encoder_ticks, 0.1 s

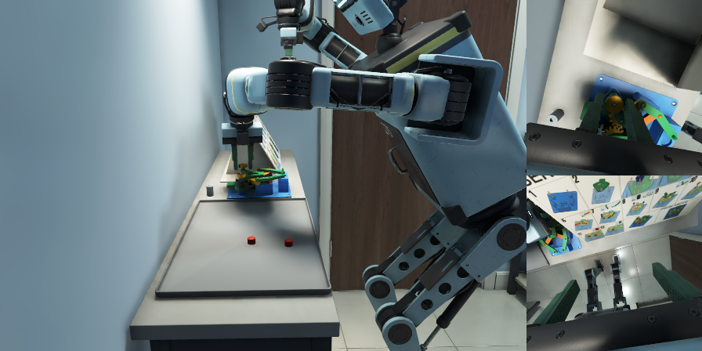R joints 158 40 -88 107 -54 105 -107, 398 -169 1145, 0 0 -100, 0 -100 0, 110. L joints 128 17 -100 89 100 -73 -11, 533 9 888, 3 -17 -98, -99 -15 0, 31. Torso joints 357. Base. Camera 406 1185 1181, 6 -96 -27, -100 -5 -3
3850,2501,1045,3271,1439,3241,831,110,3508,2243,915,3057,3180,1216,1922,31,357,0,0,2048

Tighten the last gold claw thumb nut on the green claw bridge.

3850,2501,1045,3271,1439,3241,831,110,3529,2241,891,3092,3140,1235,2246,31,357,0,0,2048
